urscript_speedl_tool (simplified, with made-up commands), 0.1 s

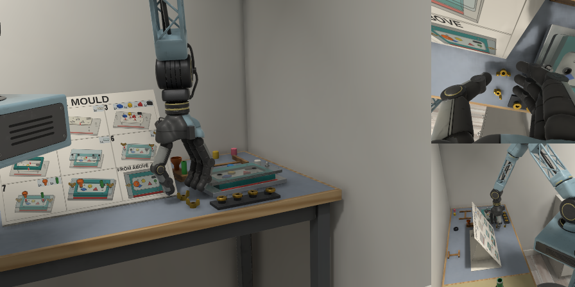R -100 354 1201, 1 100 -1, 83 0 56, 47, tips 0 -37 176, 30 34 178, 0 34 178, -30 34 178. Camera 1198, -1 21 98, 100 5 0

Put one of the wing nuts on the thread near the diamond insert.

speedl(in_tool([-0.001, 0.000, 0.047, 0.00, 0.00, 0.00]), a=5)
rq_move(175)
set_thumb([0.000, 0.000, 0.000])
set_index([0.000, 0.000, 0.000])
set_middle([0.000, 0.000, 0.000])
set_ring([0.000, 0.000, 0.000])
